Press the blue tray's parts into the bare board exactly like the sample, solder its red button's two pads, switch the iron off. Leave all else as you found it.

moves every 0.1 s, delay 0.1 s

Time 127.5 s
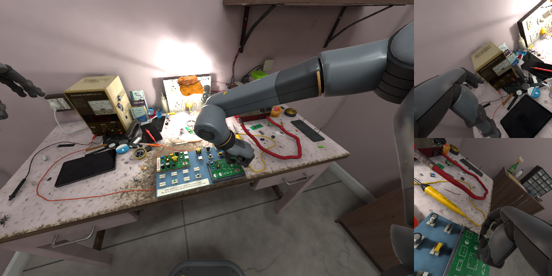C543 R529604329500600500600500508002t517533607i525557609m506545564r487542557e575512301 L376545336500600500520500402096t517513622i529394623m506393625r482393621e374546235 E500543

R501500500
hold
hold
R499502500
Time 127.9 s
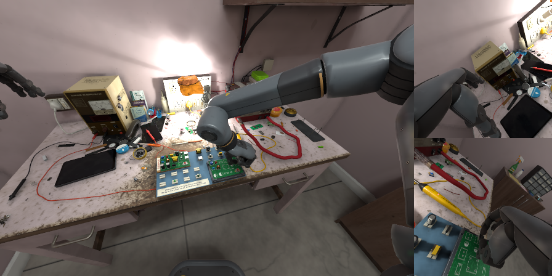C543 R530604329500600500600500508002t517533607i525557609m506545564r487542557e576513301 L376545336500600500520500402096t517513622i529394623m506393625r482393621e374546235 E500543

R500503500
R500502500500500501500
R500501500
R500501499
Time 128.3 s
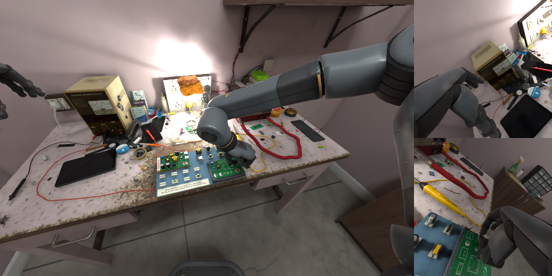C543 R530605329499600500600501508002t517533607i525557609m506545564r487542557e576513301 L376545336500600500520500402096t517513622i529394623m506393625r482393621e374546235 E500543

R500502500
R500502500
R500502500
hold
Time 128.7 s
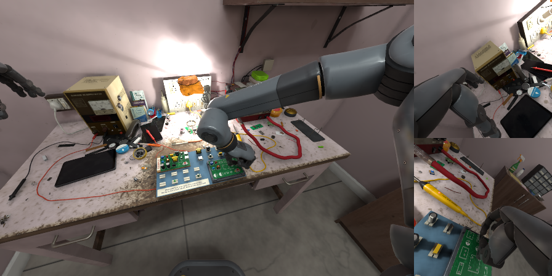C543 R530606329499600500600501508002t517533607i525557609m506545564r487542557e576513301 L376545336500600500520500402096t517513622i529394623m506393625r482393621e374546235 E500543

hold
R500502500
R500503500
R500504500500499500500
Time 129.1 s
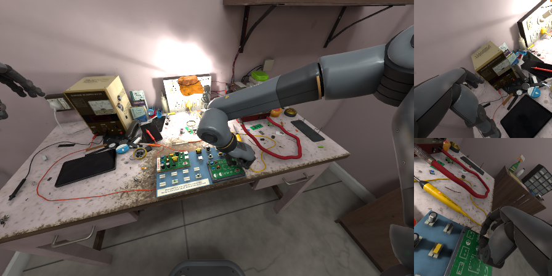C543 R530606329499600500600501508002t517533607i525558609m506545564r487542557e576514301 L376545336500600500520500402096t517513622i529394623m506393625r482393621e374546236 E500543

R500504500
R500504500500500500500
hold
hold
